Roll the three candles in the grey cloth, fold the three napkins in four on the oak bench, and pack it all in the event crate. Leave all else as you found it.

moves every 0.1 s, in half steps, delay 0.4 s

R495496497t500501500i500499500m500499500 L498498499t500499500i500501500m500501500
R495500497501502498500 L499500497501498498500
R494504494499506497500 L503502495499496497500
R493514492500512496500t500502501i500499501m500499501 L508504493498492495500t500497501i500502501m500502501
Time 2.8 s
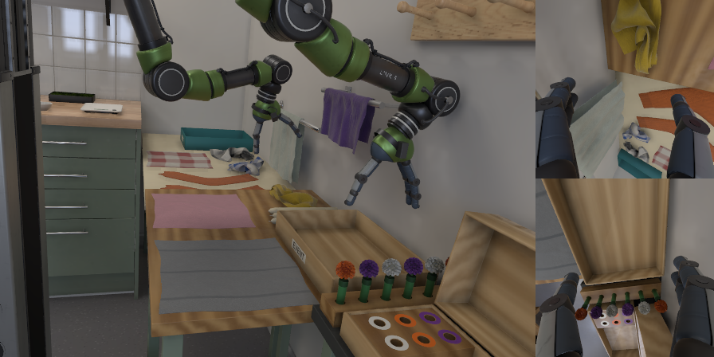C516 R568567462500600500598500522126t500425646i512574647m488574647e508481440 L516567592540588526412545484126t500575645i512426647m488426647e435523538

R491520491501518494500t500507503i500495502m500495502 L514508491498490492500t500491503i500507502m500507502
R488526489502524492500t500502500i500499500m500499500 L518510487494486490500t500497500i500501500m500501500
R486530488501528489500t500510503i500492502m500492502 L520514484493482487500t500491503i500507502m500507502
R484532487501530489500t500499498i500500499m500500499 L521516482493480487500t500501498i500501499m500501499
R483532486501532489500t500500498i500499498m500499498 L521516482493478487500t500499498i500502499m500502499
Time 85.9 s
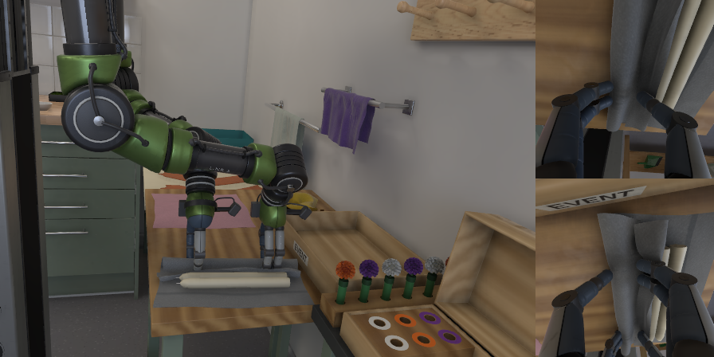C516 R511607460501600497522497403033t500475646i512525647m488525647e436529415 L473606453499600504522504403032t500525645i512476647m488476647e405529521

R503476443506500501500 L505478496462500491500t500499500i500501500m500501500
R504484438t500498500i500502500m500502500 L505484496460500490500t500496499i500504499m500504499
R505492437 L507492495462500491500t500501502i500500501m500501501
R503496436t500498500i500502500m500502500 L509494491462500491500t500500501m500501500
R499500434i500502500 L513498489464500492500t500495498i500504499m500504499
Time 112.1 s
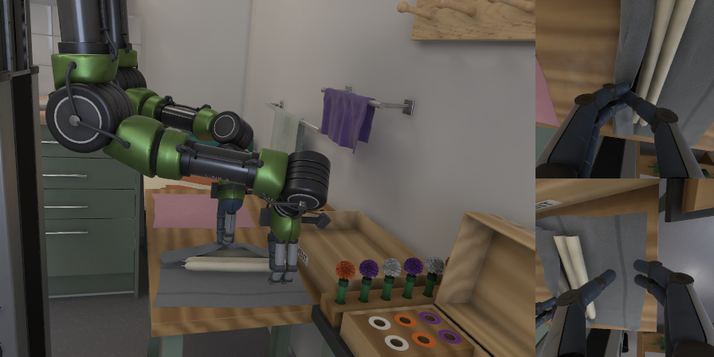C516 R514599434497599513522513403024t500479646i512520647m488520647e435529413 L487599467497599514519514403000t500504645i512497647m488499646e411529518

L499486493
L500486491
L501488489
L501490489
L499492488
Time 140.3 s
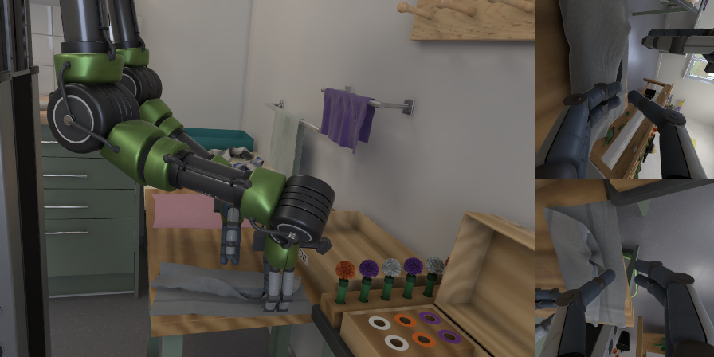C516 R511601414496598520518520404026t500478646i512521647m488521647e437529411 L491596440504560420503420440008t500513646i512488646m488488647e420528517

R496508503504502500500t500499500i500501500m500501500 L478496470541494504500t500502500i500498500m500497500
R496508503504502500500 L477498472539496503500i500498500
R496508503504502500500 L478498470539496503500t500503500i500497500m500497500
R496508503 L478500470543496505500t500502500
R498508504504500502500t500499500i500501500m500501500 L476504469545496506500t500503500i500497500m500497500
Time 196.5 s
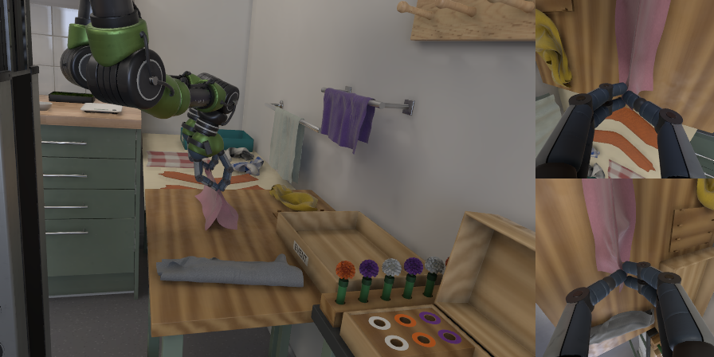C516 R478584516536593508590463524000t500494643i512506645m488506644e440515437 L465585566536593509410537476000t500506643i512495645m488495645e394518512

R507486495 L508486498501500494500
hold
hold
L498498499
hold
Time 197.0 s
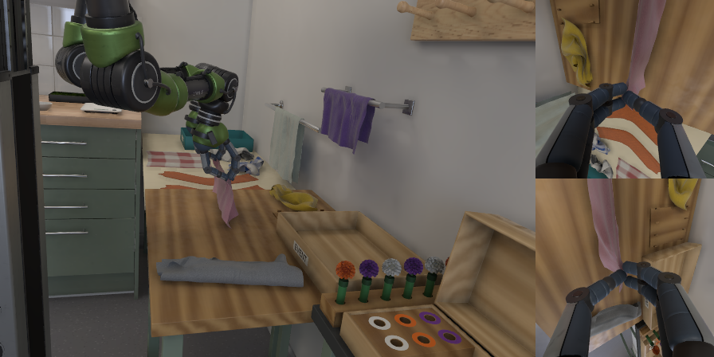C516 R483577515545589510586454523000t500494643i512506645m488506644e439516434 L470577565545589510414546477000t500506643i512495645m488495645e392517510

hold
hold
hold
hold
hold
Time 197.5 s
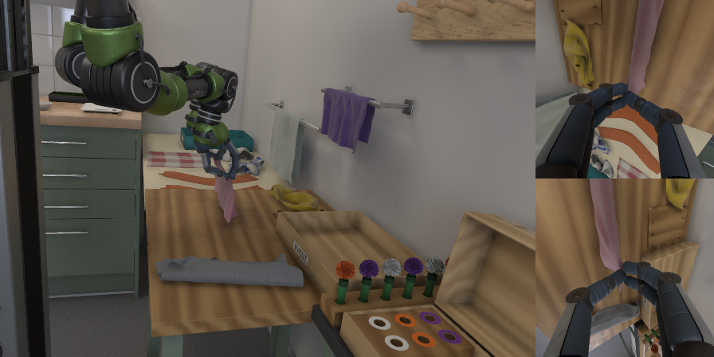C516 R483577515546588510585453523000t500494643i512506645m488506644e439516434 L470577565546588510415547477000t500506643i512495645m488495645e392517510

R495500497 L495500497
R488500496 L488502496
R480504494501500503500 L483504493
R476506494 L477506492501500503500
R471512491500500504500 L472510489500500504500
R468516492500500504500 L467516489
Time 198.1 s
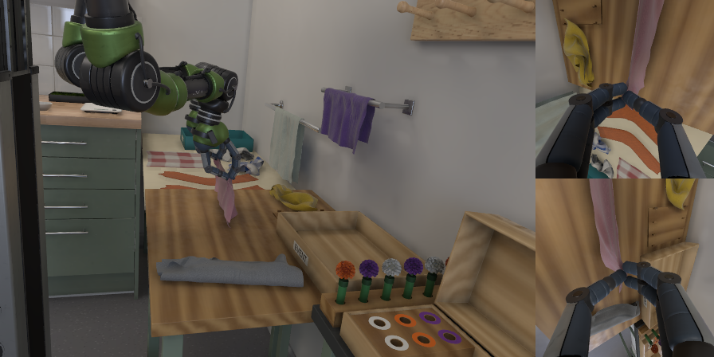C516 R483577515546588510585453523000t500494643i512506645m488506644e439516434 L470577565545588511415547477000t500506643i512495645m488495645e392517510

R464520490500500504500 L464520490498500504500
R464524490500500504500 L464524490499500506500
R466528491499500506500 L464528490499500506500
R466534491499500506500 L466532491499500506500
R466538491499500506500 L466538491499500506500
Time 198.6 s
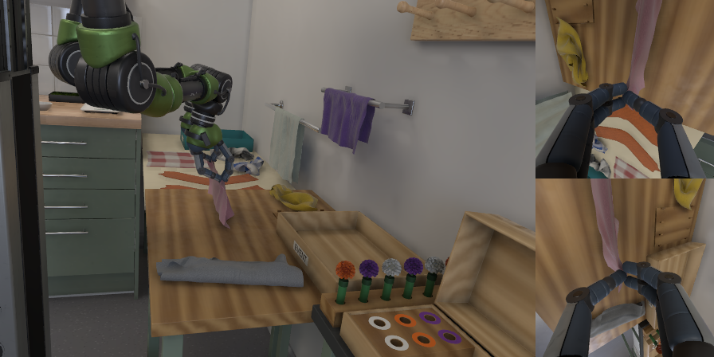C516 R478579514544589510586455523000t500494643i512505645m488506644e438517432 L465579563544589510414545477000t500506643i512495645m488495645e389516508

R466540491499500506500 L466540491499500506500
R467540489499500506500 L466540491499500506500
R469538490499500506500t500510495 L466538491499500506500
R469538490499500506500 L469538490499500506500
R468536492499500506500 L469536490499500506500
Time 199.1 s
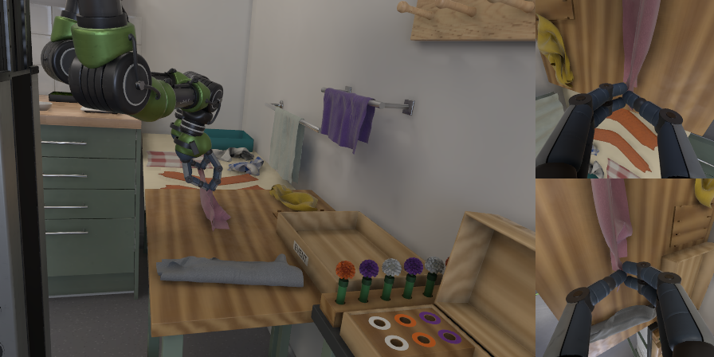C516 R471586513540591509588459523000t500494643i512505645m488506644e436517431 L458586562540591509412541476000t500506643i512495645m488495645e387515504

R469536490498500508500 L470536493499500506500
R470536493 L470536493499500506500
R471534491499500506500 L470534493499500506500
R471532491499500506500 L472532492499500506500
R472528492499500506500 L472528492499500506500
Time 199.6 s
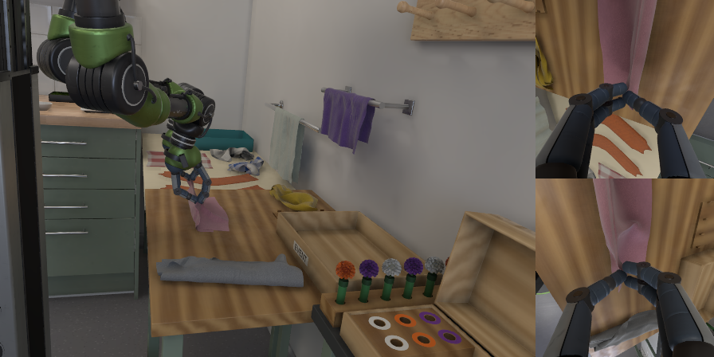C516 R464594511536593508590463524000t500494643i512505645m488506644e435517430 L451595560536593508410537476000t500506643i512495645m488495645e386515502

R472526492499500506500 L472526492
R474522493 L472522492500500504500
R475520491500500504500 L474520493500500504500
R475518491 L474516493500500504500
R477516492500500504500 L476514494500500504500
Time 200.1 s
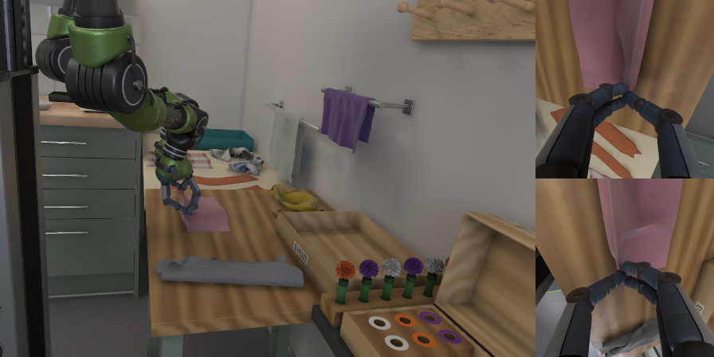C516 R457602510531595507592468524000t500494643i512505645m488506644e435517431 L445602559531595507408532476000t500506643i512495645m488495645e386515501

R479512493 L478512495
R482510495 L482510495
R486506497499498502500 L488506496499500502500
R488504496 L492502498
hold
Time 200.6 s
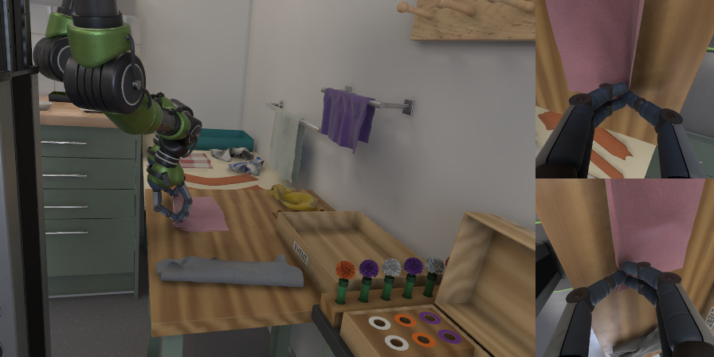C516 R452607508528596506593471524000t500494642i512505645m488506644e434517430 L439607557528596507407529476000t500506643i512495645m488495645e386514499

hold
hold
hold
hold
hold
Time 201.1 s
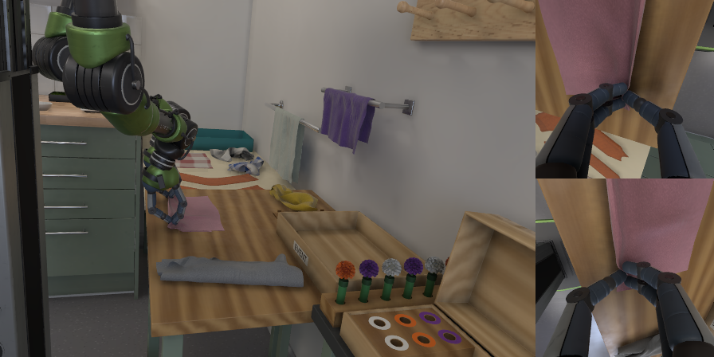C516 R449608508527596506593472525000t500494642i512505645m488506644e434517430 L437608557527596506407528476000t500506643i512495645m488495645e386514499

R496500498501502503500t500507497i500494498m500494498 L496498498501500503500t500493497i500506498m500506498
R496500498500502504500t500499501i500502501m500501501 L496498498500500504500t500501500i500499500m500498500
R495498497499500506500t500493503i500506502m500506502 L495500497499500506500t500507502i500494501m500493501
R495498497499500506500t500490503i500509502m500509502 L495500497499500506500t500509503i500492502m500492502
R494498499499500506500t500491502i500508501 L492500498499500506500t500509502i500492501m500492501
R492500498499500506500 L492498498499500506500t500506501i500494501m500494501
R490500497498500508500t500497500i500503500m500503500 L492498498498500508500i500496500
R490498497498500508500t500497500i500504500m500504500 L491498495498500508500t500503500i500496500m500496500
R488498496497500510500t500497500 L488498496497500510500t500503500
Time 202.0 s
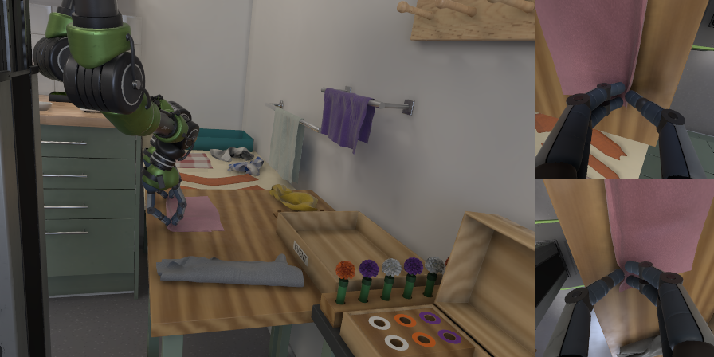C516 R448608507524597506594476525005t500489645i512510646m488510646e434517431 L436608557524597506406525475004t500511645i512490646m488490646e386514499

R487498495499500511500t500497500i500504500m500504500 L485498494496500512500t500504500i500496500m500496500
R487498495499500511500t500497500i500503500 L487498495499500511500
R488498496497500510500t500497500i500503500m500503500 L488498496499500511500t500504500i500496500m500496500
R492494498t500497500i500503500m500503500 L493494496
R496490498t500497500i500503500m500504500 L496488498t500503500i500496500m500496500
